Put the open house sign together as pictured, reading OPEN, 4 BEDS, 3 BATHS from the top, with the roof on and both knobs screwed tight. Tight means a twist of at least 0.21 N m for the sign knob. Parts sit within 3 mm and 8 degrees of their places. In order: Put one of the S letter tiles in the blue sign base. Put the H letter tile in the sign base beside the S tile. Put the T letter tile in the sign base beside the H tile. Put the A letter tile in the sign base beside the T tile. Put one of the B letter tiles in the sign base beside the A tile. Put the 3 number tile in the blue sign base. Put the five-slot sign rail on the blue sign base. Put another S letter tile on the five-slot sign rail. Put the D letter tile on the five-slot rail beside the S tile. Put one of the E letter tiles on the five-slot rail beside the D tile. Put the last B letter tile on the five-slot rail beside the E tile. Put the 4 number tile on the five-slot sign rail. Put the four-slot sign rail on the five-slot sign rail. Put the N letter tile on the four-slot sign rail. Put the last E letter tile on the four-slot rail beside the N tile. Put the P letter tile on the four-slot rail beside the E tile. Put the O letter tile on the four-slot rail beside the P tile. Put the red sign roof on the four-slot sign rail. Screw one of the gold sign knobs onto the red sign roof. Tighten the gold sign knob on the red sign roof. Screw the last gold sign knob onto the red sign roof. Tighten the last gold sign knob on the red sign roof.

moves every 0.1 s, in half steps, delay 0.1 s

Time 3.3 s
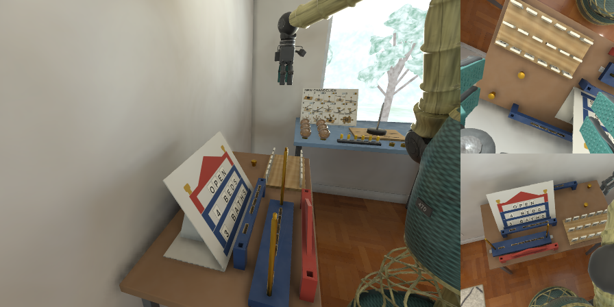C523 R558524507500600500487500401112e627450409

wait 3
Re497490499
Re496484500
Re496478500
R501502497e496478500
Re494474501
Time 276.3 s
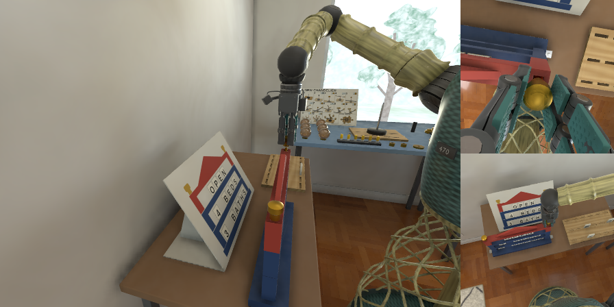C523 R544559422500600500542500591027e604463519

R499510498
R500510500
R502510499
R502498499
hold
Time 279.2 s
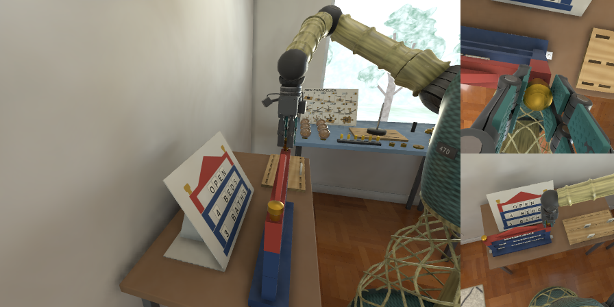C523 R544560422500600500542500591027e603463519

R504504502
R504504500
R502504496
hold
R499502498
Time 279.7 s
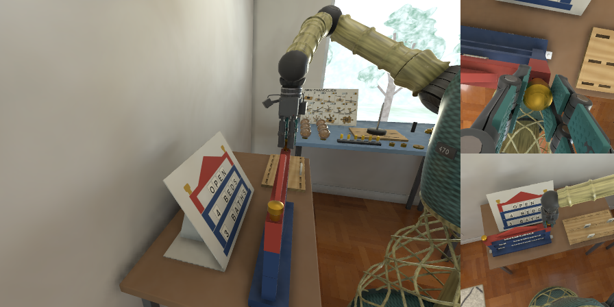C523 R544561423500600500542500591027e603463519

R500504500
R501504497
R502506499
R502508499
R500508500501500502500
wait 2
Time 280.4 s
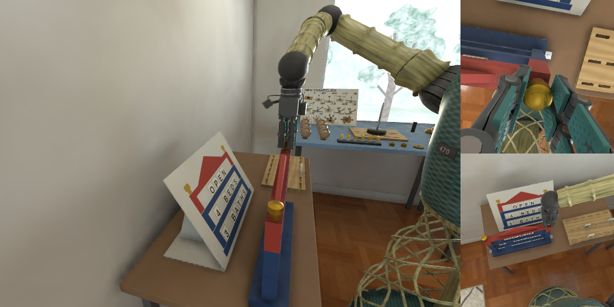C523 R544562423499600500542500591027e603463519

R500506500
R500506500501500497500
R500500500500500500500
hold
hold
hold
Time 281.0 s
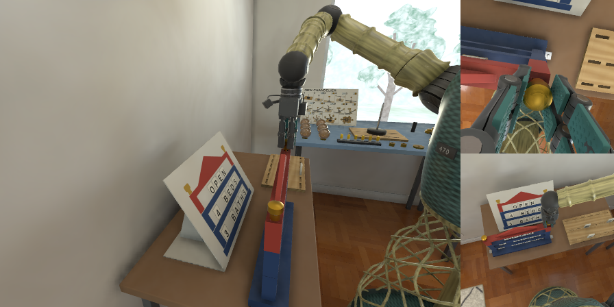C523 R544562423499600500542500591027e603463519

hold
R500502500500544500500
R500502500500588500500e504474484
R500504500500604500500
R500504500500606500500e506464475
R500504500501608502500
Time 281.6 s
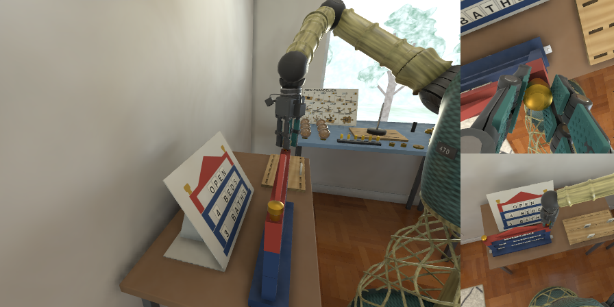C523 R544562422500600500586500551027e604458516

R500504500503610501500e507458468
R501504502503612501500
R501504502501612502500e509452460
R501504502503610501500
R503502501503610501500e510446450
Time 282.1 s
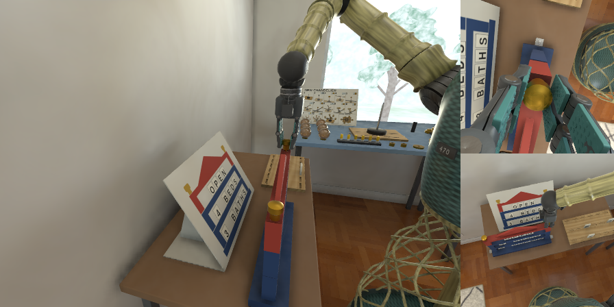C523 R544562422500600499588500452027e607447507

R503502501503612501500
R503502501503612501500e512442437
R503502501503612501500
R503502501502612499500
R503502501502612499500e513442416
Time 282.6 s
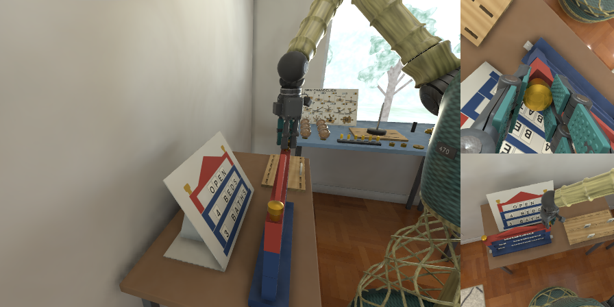C523 R544562422499600499504499400027e610432493

R503502501503612501500e511446412
R503502501503610501500
R503502501502610499500
R503502501503612498500e512458395
R503502501503612498500
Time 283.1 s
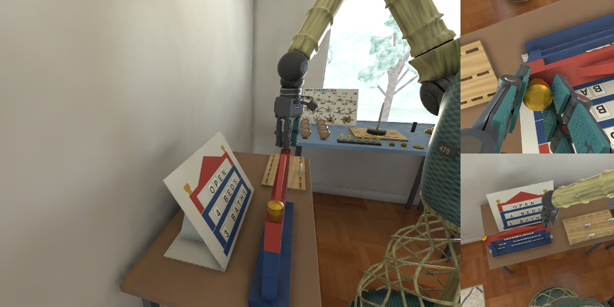C523 R544562422499600499411499455027e614416465

R503502501503612498500e508468393
R503502501504606500500
R503500501504574500500
R501500502502530499500
hold
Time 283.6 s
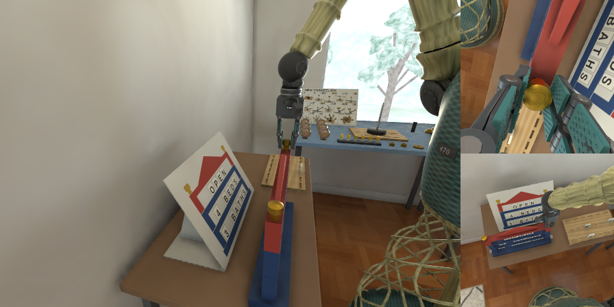C523 R544562422499600500404499527027e616411445

hold
R501500502502454499514e494510545
R502500499502408499500
R503500501499390498500
R500500500499388498500e487534608
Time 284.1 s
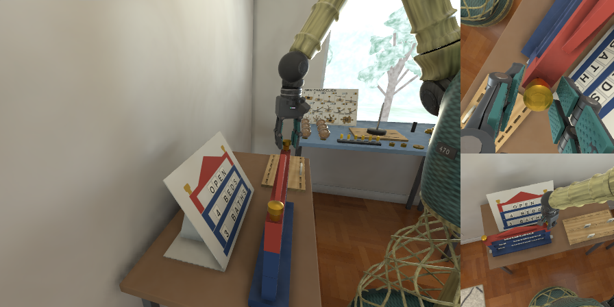C523 R544562423500600501401500485041e615412452

R499500498499390498500
R499500498499390498500e486546601
R499502498499390498500
R499500498499390498500e485554593
R501500497499390498500
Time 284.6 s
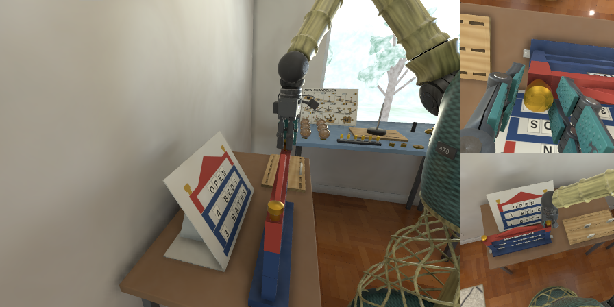C523 R544562423500600500463500407041e612423479

R502502499500390500500e486558578
R502502499500390500500
R500500500499390498500e486558566
R499500498499392498500
R499500498497392499500e488554551
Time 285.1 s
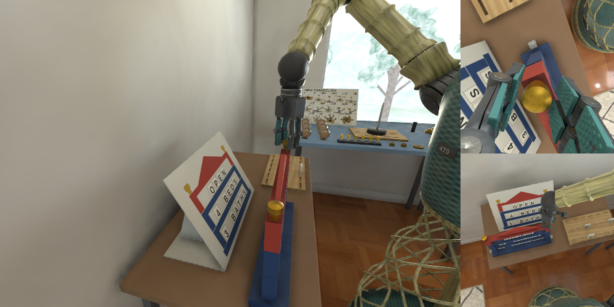C523 R544562423500600500561500421041e608438500

R501500497499390498500e487556549
R502500499500390500500
R499502498500390500500e489548537
R499500498499390498500
R501500497499392498500e491544528
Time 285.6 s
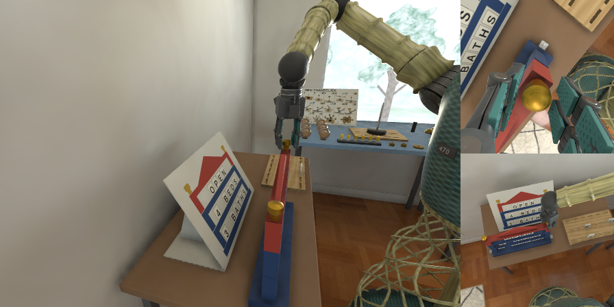C523 R544562423500600500597500522041e605455513

R502500499499394498500
R502500499499396498500e492540526
R499500498500402500478
R499502498500466500500
R500500500500548500500e505486492
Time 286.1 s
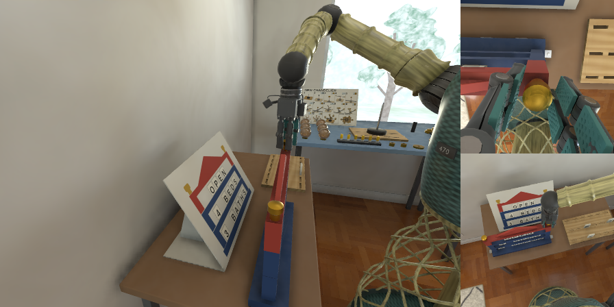C523 R544562423500600500551500586031e603463518

R502500499500594500500
R502500499501604502500e508464479
R502500499501608502500
R502500499501610502500e509458472
R502500499501610502490
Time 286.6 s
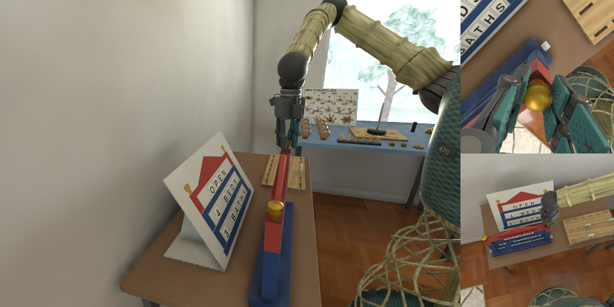C523 R544562423500600500600500506027e605453512

R502500499501610502500e511452463
R503500501503612501500
R503500501503610501500e512446453
R503498501503610501500
R503498501503610501500e512442442
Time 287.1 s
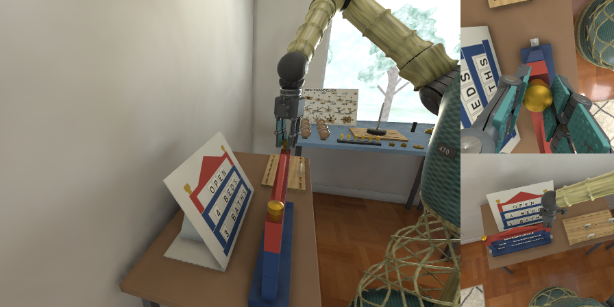C523 R544562422500600499564500423027e607443504

R503498501503612501500
R503498501503612501500e513440427
R503498501503610501500
R503498501502610499500e513442413
R503498501502610499500e515446407
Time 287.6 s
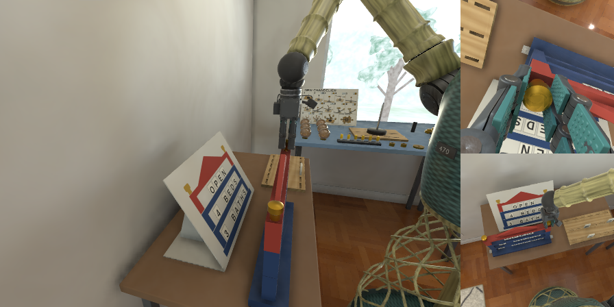C523 R544563422499600499457499410027e611425482

R503498501503610498500e515450403
R503498501503612498500e513454400
R503498501504612500500
R503498501504612500500e512462391
R503498501503612498500
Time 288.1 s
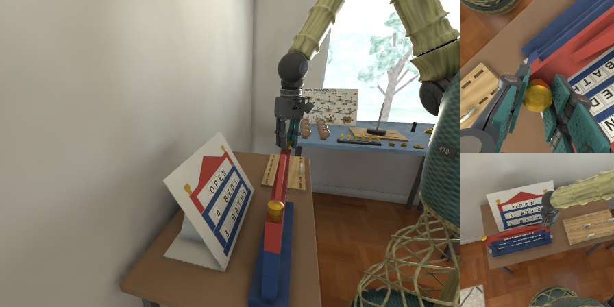C523 R544563422499600499402499480027e614415462

R501498502502582499500
R501498502502538499500
hold
hold
R500500500500500500500
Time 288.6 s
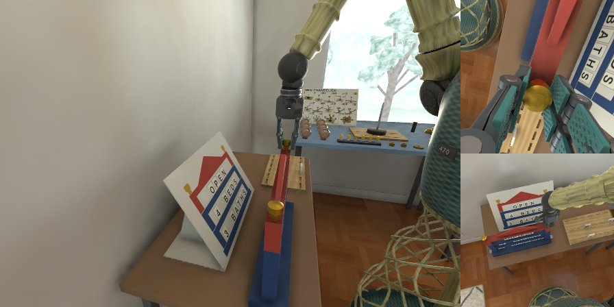C523 R544563422499600499404500528027e615411447

hold
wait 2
R501498502502452499514
R501498502502406499500e493520579
R501498502499390498500
R500500500499390498500e487536603
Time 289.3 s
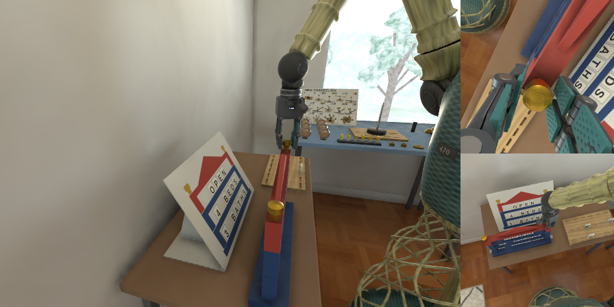C523 R544562423500600500401500485041e614415460

R501500497500390500500
R501500497500390500500e486546599
R502500499499390498500
R500502500499390498500e483556589
R499502498499390498500
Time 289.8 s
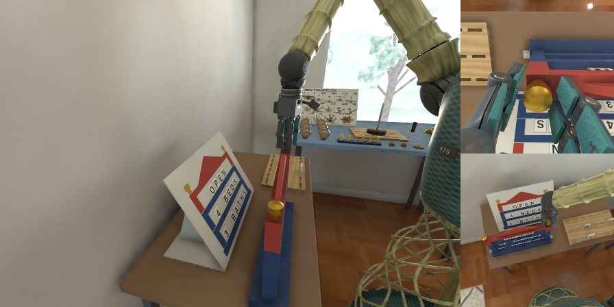C523 R544562422500600500454500411041e612424481

R499500498500392500500e487558575
R501500497500390500500
R502502499499390498500e487558564
R500500500499390498500
R499500498499390498500e487554552
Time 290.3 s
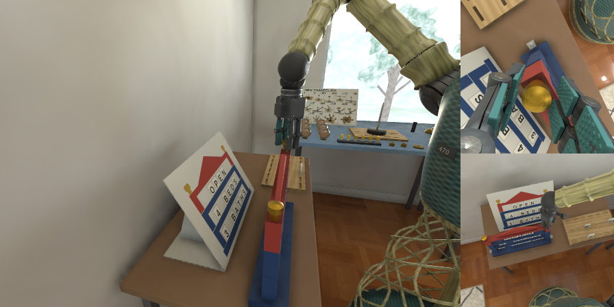C523 R544562423500600500552500415041e608439500

R501500497499390498500
R499502498499390498500e488550542
R499502498498390501500
R500500500498392501500e493546535
R502498499500394500500
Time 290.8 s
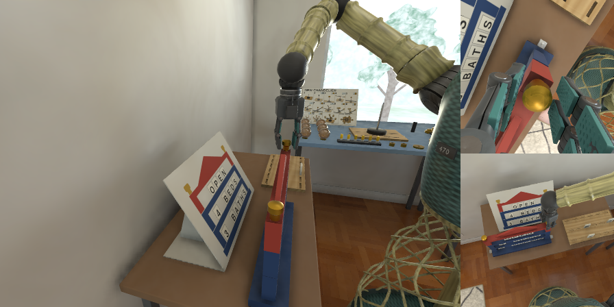C523 R544563423500600500600500502041e605453512

R501500497499394498500e491542524
R501500497499394498500
R500500500500402500478e493536520
R500500500500466500500
R500502500500550500500
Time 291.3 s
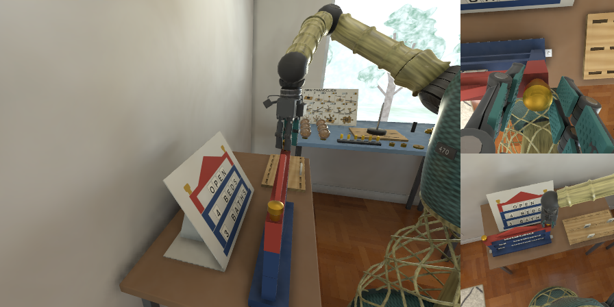C523 R544562423500600500554500584041e603464519

R502500499500594500500e508468482
R502500499502604499500e507466480
R502500499503608501500
R502500499503612501500e508456470
R502500499503612501500
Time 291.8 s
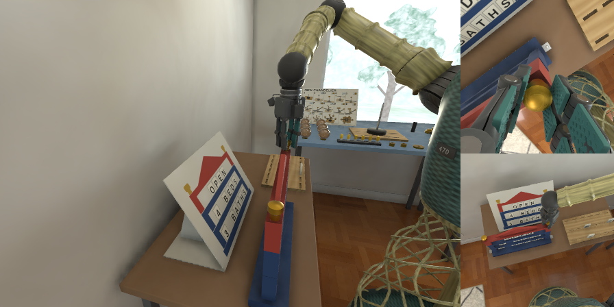C523 R544562423500600500596500526027e604456514

R502500499501612502500e509452464
R503500501503610501500
R503500501503612501500e510448454
R503500501503612501500
R503500501503612501500e512442442
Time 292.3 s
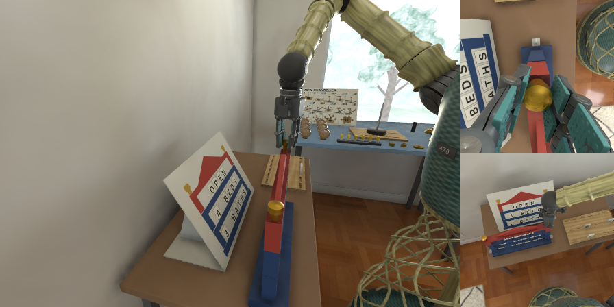C523 R544562422500600499565500424027e608441502

R503500501503612501500
R503500501503612501500e513440427
R503500501502614499500
R503500501502614499500e513442413
R503500501503612498500
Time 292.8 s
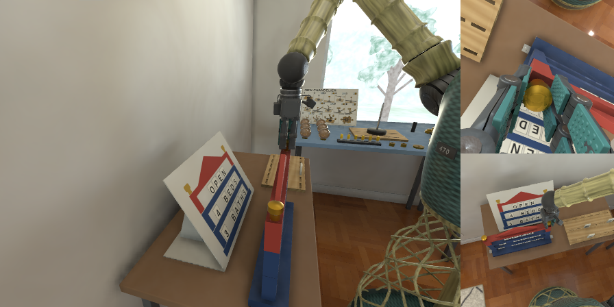C523 R544563422499600499477499403027e610429489

R503500501503610498500e513448404
R503500501504612500500e511452401
R503498501504614500500
R503498501503612498500
R503498501502610499500e511468393
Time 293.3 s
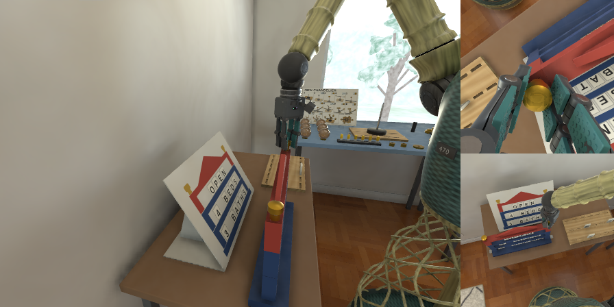C523 R544563422499600499404499471027e614416464

R501498502502582499500
R501498502503540498500
hold
hold
R501498502500454500514e497510546
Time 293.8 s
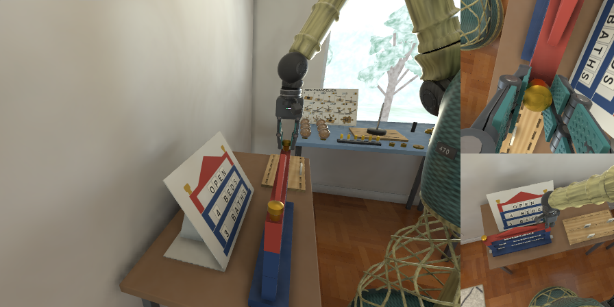C523 R544563422500600500404500527027e615411448

R503498501500408500500e492522588
R501500502499390498500
R500502500499390498500e486538599
R498500497500392500500e486544599
R501500497500392500500
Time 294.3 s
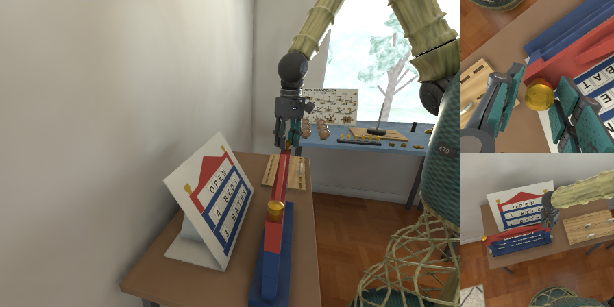C523 R544563423500600500411500454041e613418468

R500500500500390500500e486552590
R500502500499390498500
R499502498499390498500e485558581
R499500498500390500500e486558574
R502500499500390500500
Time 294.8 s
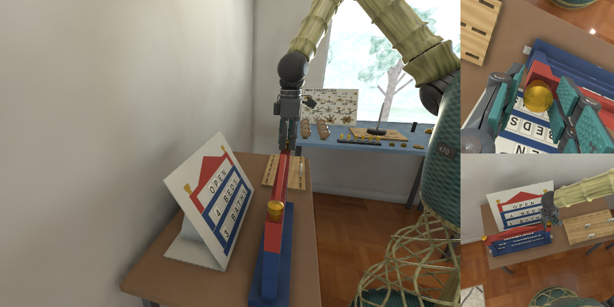C523 R544563423500600500493500400041e609432491

R502500499499390498500e486556559
R501500497499390498500
R499500498499390498500e487556549
R499500498500390500500
R500502500500390500500e490550538
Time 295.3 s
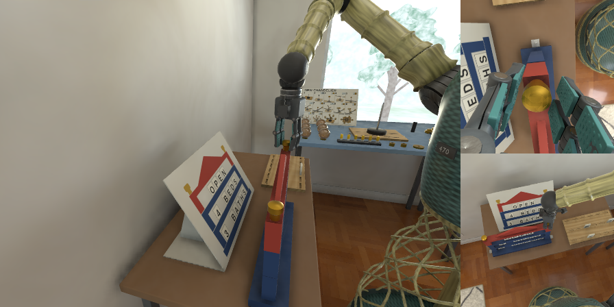C523 R544562422500600500583500444041e606446507

R502500499499390498500
R501500497499390498500e489546532
R499500498500394500500
R500502500500394500500e492540526
R502500499499394498500
